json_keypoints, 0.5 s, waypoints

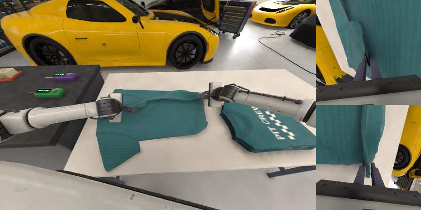R 703 -183 27, 69 11 -71, 70 12 70, 18. L 496 298 31, 59 25 -76, -76 -13 -63, 14. Base. Head 11 49. Camera 147 15 509, 65 13 -75, 20 -98 0
{"right": {"points": [619.8, -196.2, 112.1, 689.9, -185.1, 13.5, 716.5, -180.4, 40.2]}, "left": {"points": [424.5, 268.3, 122.7, 482.7, 296.0, 20.0, 508.9, 300.5, 41.9]}, "base": [0.0, 0.0, 0.000], "head": [0.200, 0.852]}

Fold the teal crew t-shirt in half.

{"right": {"points": [618.8, -200.5, 114.3, 688.7, -189.4, 15.5, 715.3, -184.7, 42.2]}, "left": {"points": [419.4, 273.1, 122.6, 476.3, 300.8, 18.9, 505.1, 305.9, 42.9]}, "base": [0.1, 0.0, 0.000]}
